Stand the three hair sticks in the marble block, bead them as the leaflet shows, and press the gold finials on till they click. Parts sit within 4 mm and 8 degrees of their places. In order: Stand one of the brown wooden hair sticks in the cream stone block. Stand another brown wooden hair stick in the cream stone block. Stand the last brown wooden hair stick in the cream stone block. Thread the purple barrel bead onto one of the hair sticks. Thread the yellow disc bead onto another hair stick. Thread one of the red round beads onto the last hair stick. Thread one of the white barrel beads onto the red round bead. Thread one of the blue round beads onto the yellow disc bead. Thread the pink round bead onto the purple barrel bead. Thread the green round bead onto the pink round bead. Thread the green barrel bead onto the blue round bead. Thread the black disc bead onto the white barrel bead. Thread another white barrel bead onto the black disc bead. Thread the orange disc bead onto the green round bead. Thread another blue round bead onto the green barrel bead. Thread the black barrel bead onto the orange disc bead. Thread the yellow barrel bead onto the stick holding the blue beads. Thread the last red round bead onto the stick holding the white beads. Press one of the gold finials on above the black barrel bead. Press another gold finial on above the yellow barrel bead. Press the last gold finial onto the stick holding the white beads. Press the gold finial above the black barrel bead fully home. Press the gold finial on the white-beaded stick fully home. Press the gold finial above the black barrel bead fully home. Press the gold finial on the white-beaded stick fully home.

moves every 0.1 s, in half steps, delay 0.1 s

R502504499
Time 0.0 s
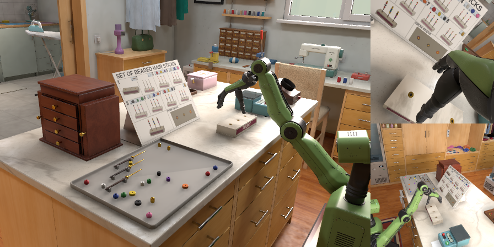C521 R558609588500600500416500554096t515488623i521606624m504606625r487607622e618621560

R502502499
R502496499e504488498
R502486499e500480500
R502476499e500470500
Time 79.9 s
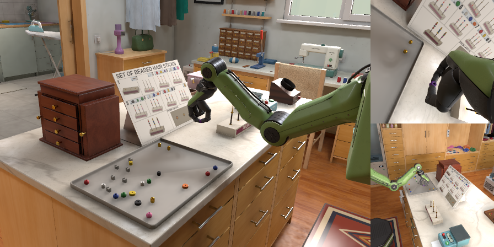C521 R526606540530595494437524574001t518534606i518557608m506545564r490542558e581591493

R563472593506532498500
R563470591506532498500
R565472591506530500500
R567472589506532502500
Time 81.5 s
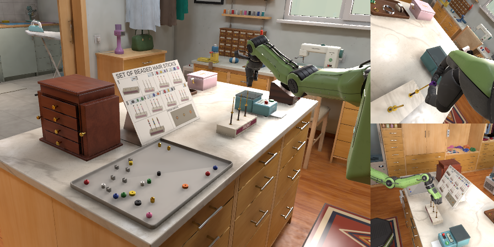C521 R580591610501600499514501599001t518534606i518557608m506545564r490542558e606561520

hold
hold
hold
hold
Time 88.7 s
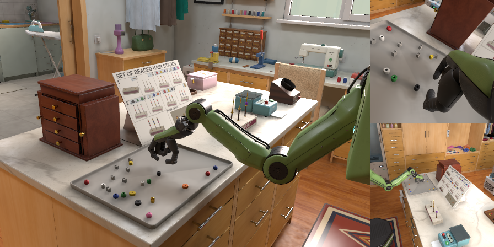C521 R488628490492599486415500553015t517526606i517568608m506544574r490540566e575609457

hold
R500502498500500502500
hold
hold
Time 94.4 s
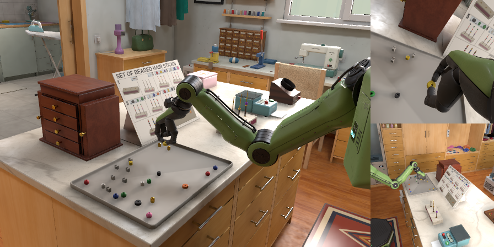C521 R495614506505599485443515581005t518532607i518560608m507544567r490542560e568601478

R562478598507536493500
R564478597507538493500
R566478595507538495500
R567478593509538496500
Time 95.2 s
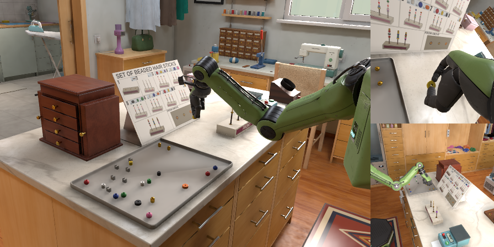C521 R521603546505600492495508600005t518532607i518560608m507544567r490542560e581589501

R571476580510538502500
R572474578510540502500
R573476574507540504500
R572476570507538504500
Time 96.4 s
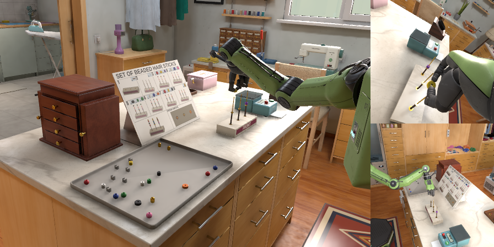C521 R563590588494599510572498569005t518532607i518560608m507544567r490542560e598570517

R538514526507526507500
R523516515503518505500
R513512507502510502500
hold
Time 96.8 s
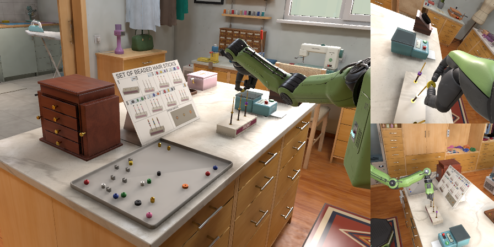C521 R570592594491599514583500556005t518532607i518560608m507544567r490542560e599569518

hold
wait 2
R500502498
R499502496
hold
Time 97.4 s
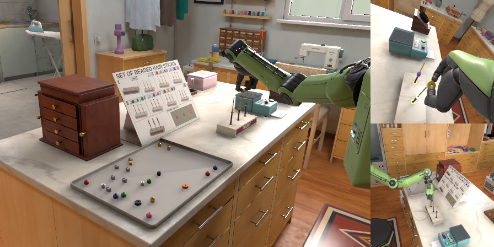C521 R570592594491599515583499555005t518532607i518560608m507544567r490542560e599569518

hold
hold
R497506504500496500500
R496512509500494500500
R496516507
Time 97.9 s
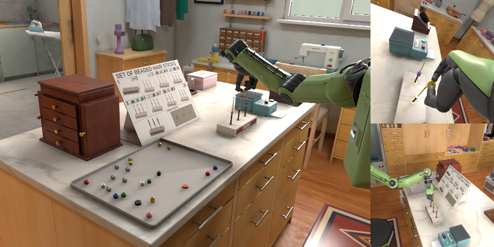C521 R570593594491599514582499557005t518532607i518560608m507544567r490542560e598569518

R497516504
R500516500
R500516498500502500500
R500512498
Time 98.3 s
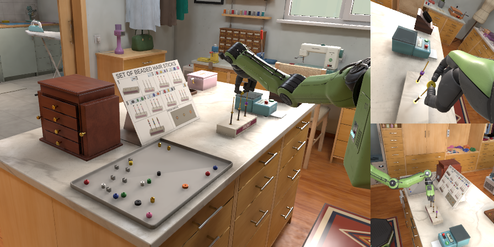C521 R569596595491599514582499557005t518532607i518560608m507544567r490542560e598570518

hold
hold
hold
R503488496
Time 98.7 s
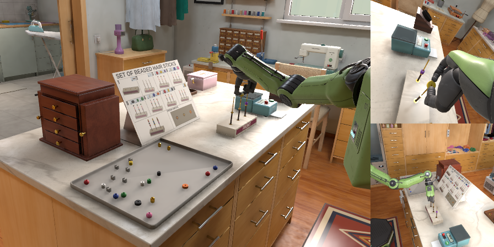C521 R569597595491599514582500557005t518532607i518560608m507544567r490542560e598570517

R504476493500502500500
R506474489502506500500
R509482486500508500500
R508492491500506500500
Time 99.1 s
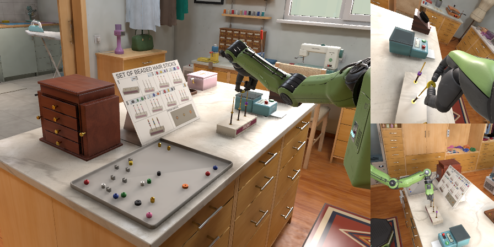C521 R570592593491599515584499554005t518532607i518560608m507544567r490542560e599569518

hold
R502502498
hold
R500502500
R496510507500494500500
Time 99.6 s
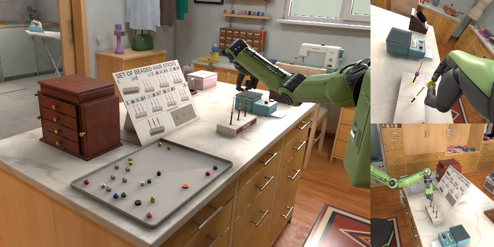C521 R571591593491598515585499553005t518532607i518560608m507544567r490542560e599569518

R495516515500488500500
R495520513
R497518504500498500500
R500516498500502500500
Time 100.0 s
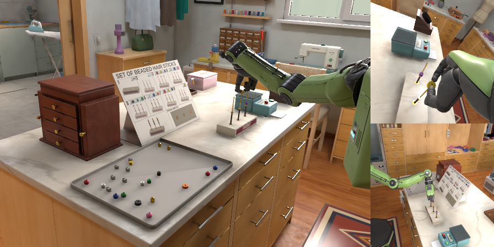C521 R570595595491599514582499557005t518532607i518560608m507544567r490542560e598569518

R500516498
hold
hold
hold
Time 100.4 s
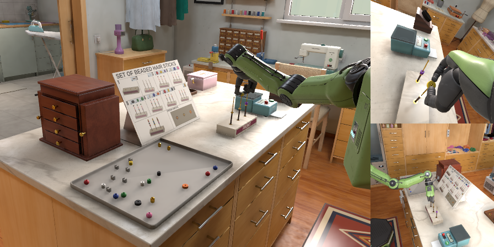C521 R570597595491599514583499556005t518532607i518560608m507544567r490542560e598570518

hold
R503490496500502500500
R506478493
R506476489500506500500
R509482486500510500500
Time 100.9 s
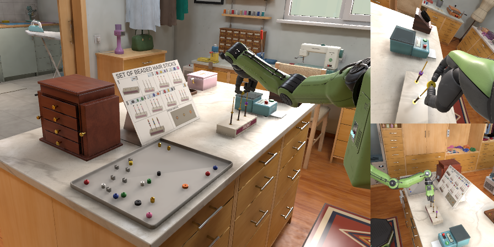C521 R570593594491599514583499556005t518532607i518560608m507544567r490542560e599569518

R506490489
hold
hold
hold
R496508509500492500500
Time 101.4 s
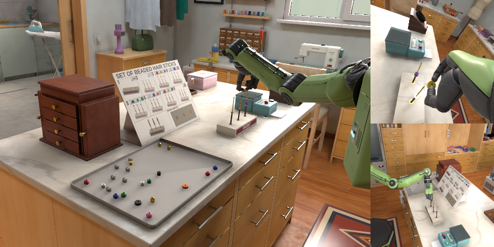C521 R571591593491599515585500552005t518532607i518560608m507544567r490542560e599569518

R492512517500486500500
R493516513
R497516505
R500516500
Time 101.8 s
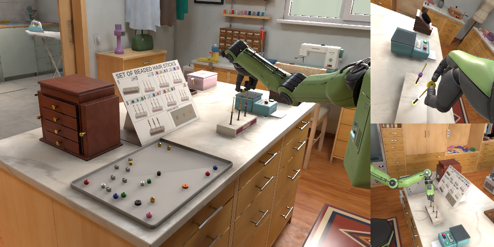C521 R570594595491599514582500557005t518532607i518560608m507544567r490542560e598569518

R500516498500502500500
hold
hold
R500502500
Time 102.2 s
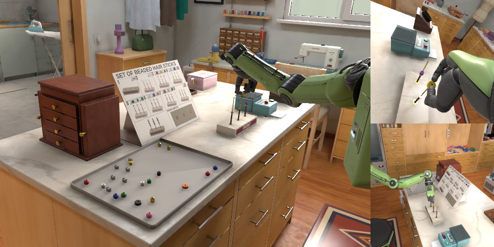C521 R570596596491599514582500557005t518532607i518560608m507544567r490542560e598569518

hold
R500506498
R500522498500502500500
R498540500500504500500
R498554500500504500500
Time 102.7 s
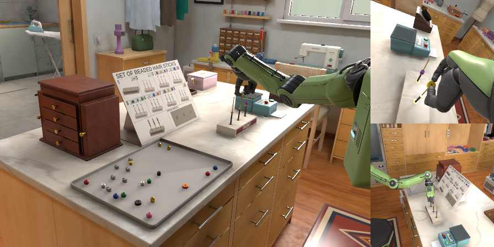C521 R570600595491599514583500555005t518532607i518560608m507544567r490542560e598571517

R498558502
R498552502500502500500
R498542500
R500526500
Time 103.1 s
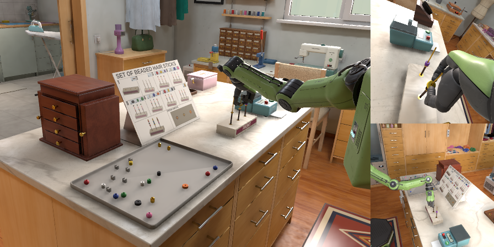C521 R569610596491599514584500554005t518532607i518560608m507544567r490542560e597574516

R500510500
hold
hold
hold
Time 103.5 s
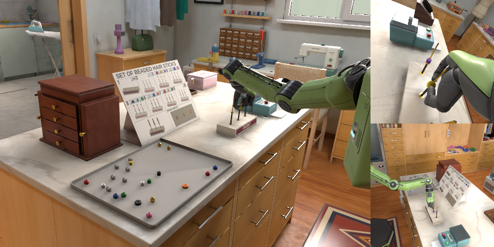C521 R569611596491599514584500554005t518532607i518560608m507544567r490542560e597574516

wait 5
R500500500t500501499i500498499
R500498500t500500501i500499500
R500498500t500498500i500502500
R500494500t500496501i500503500
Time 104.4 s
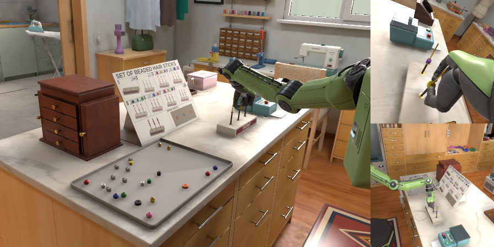C521 R569611596491599514584500554006t518531607i518560608m507544567r490542560e597574516

R500478500500498500500t500496500i500505500
R500458500500496500500t500496500i499506500m500500503r500499503
R500434500502494500500m500500505r500499504
R500420498500492500500t499499499i499503499m500500505r500499504
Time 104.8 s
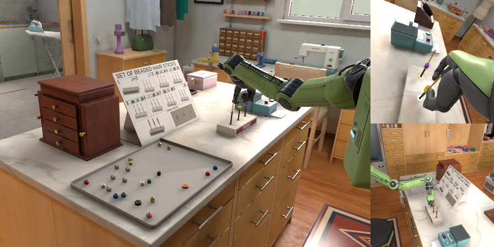C521 R569602596491598515583500556014t518526607i518567608m507543570r490541562e598572517

R500424498500490500500m500500504r500500503
R500440498500490500500
R500468498
Rr500500501
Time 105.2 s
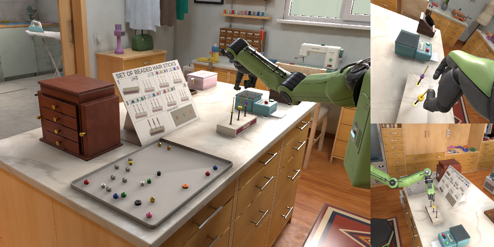C521 R569589596490598514579500561014t517526606i517568607m507543574r490541565e598567518

R500502500
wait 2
Rt501498504i499504506
Rt501488514i498515515
Rt500475517i498529516
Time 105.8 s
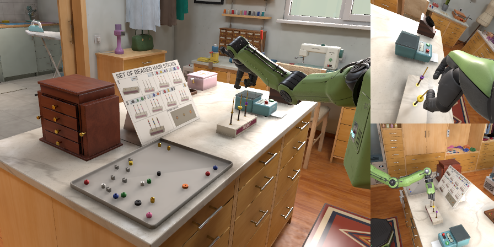C521 R569589596490598514579500561021t518523612i516574615m507543574r490541566e598567518

Rt498468512i499531509
Rt499475504
Rt498487499i500508499
Rt499495499
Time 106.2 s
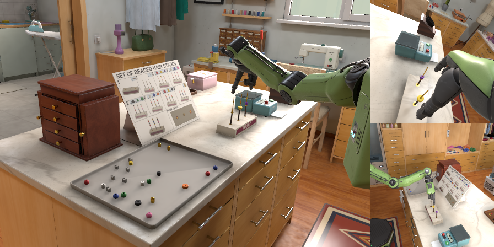C521 R569589596490598514579500561069t516490624i515605624m507543574r490541566e598567518

hold
R498502498500498500500t499507501i500496501
R483498492498492500500t499513501i500489501
R466496485496484501500t500514501i500488501
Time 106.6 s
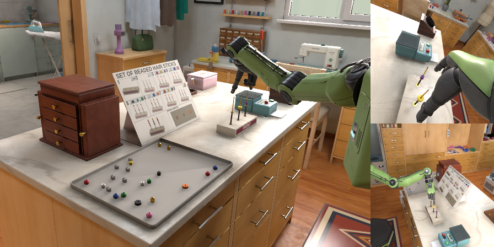C521 R568589596489599513578500563063t515494624i515600625m507543574r490541566e598567518

R446498477494474501500i500487500
R431502470490468500500i500487500
R424510464488464498500t500503498i500487500
R424516462489462496500t500509499i500487500
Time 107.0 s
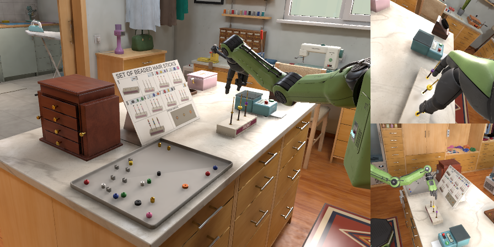C521 R554589589488599504562504578044t515504625i515583625m507543574r490541566e592569516

R426522461489462496500t500511500i500488500
R427524459489462496500t500512500i500488500
R427526457491462496500t500510500i500490500
R427528457491462494500t500509500i500495500
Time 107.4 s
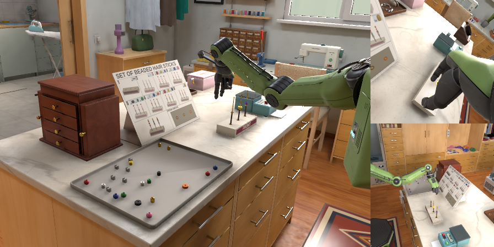C521 R539594580492600494539509592023t515518624i515568625m507543574r490541566e584572512

R430528455491462494500t500510500i500497500
R430528455493462496500t500501500i500497500
R428526453495462497500t500504499i501492499m500500498r500500498
R428528453495460497500t500501500i500499500m499500500r500499500
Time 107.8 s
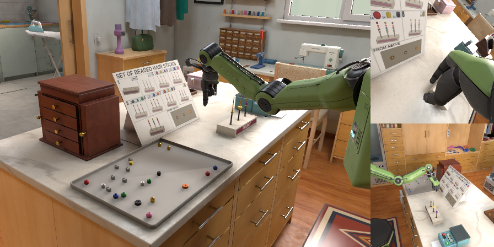C521 R525599570499599487512513598014t515524624i515563625m507543574r490541566e576574507

R428528451495460497500t500505499i500497499r500500499
R428528451496460497500t500502500i500504500m500500501r500500501
R429528449498462498500t500502500
R429528449500462498500
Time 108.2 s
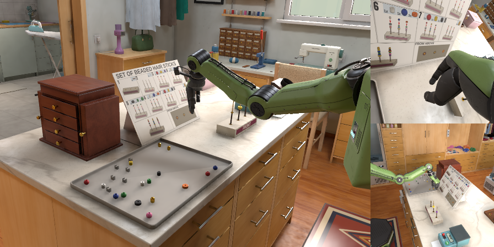C521 R510605560506599485484516598011t515528624i516564625m506544574r490540566e569577501

R429528449500460498500
R429528447502460500500
R430528445502462500500
R430528445504462501500
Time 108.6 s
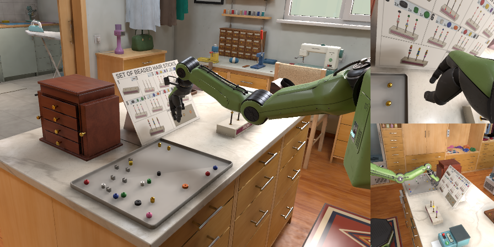C521 R496611549510599488457515589011t515528624i516565625m506544574r490540566e562579494

R430528445505460503500
R430528443507460504500
R432530443507462504500
R432530443509462506500
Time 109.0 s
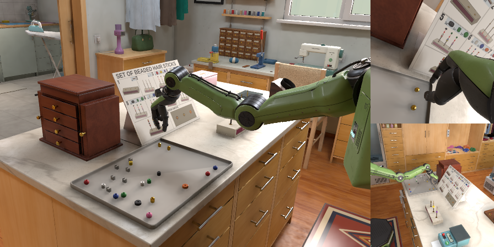C521 R482616537511599496433510574011t515528624i516565625m506544574r490540566e557580487

R434532444511464506500
R439532447511468508500
R451526459509476506500
R465518470507482506500
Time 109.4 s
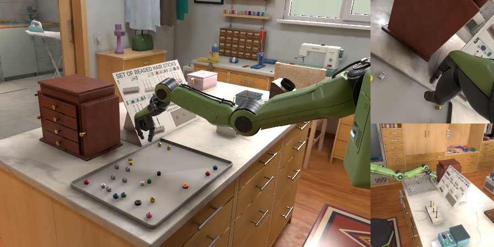C521 R470622527507600505418502557011t515528624i516565625m506544574r490540566e553582480

R480510486
hold
R498502500500500500500
hold
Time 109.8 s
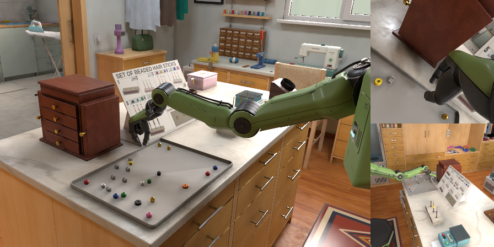C521 R467623525505600507416500554011t515528624i516565625m506544574r490540566e552582479

B500500502
B500500510
B500500526
R498502498 B500500544
R497502495 B500500558
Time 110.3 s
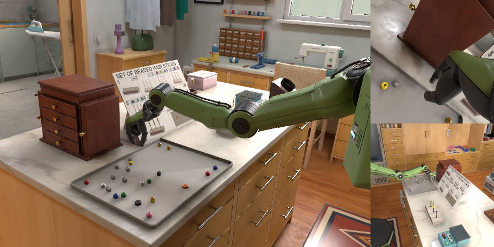C521 R461623518504600507413500550011t515528624i516565625m506544574r490540566e547582474

B500500565
B500500566
R500502500 B500500561
R500502500 B500500550
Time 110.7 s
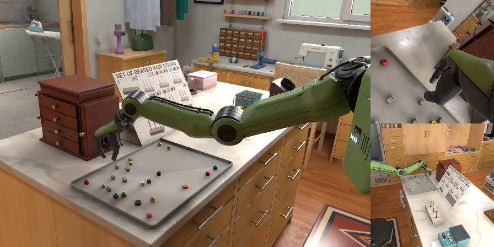C521 R441623485503600508405500533011t515528624i516565625m506544574r490540566e533582458

R500500500 B500500535
R501502503 B500500516
R503502504
R502502504
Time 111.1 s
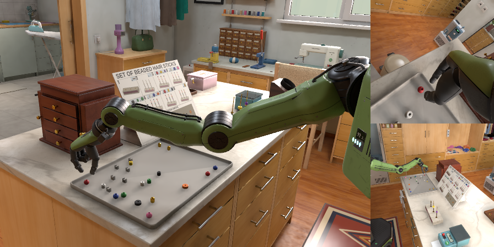C521 R433623470502600509403500524011t515528624i516565625m506544574r490540566e529582453

hold
hold
hold
R496518491500498500500
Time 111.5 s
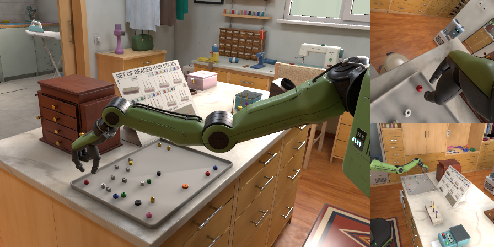C521 R434623470502600509403500525011t515528624i516565625m506544574r490540566e529583453

R495534485500496500500
R495542485500496500500
R495538493500496500500
R499524497
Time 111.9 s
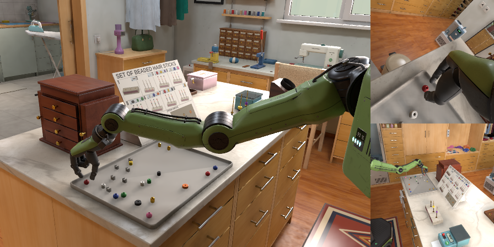C521 R433629468502600508403500522011t515528624i516565625m506544574r490540566e529582451

hold
hold
hold
Rt500503500i500498500
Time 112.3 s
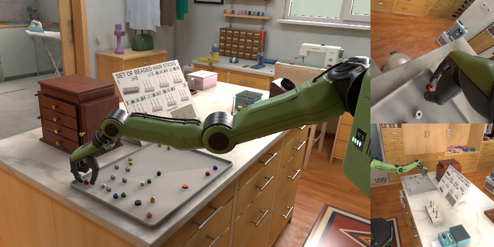C521 R433631468502600509402500522011t515529624i516565625m506544574r490540566e529583451

Rt500504500i500497500
hold
Rt500503500i500497500
Rt500503500i500497500
Rt500503500
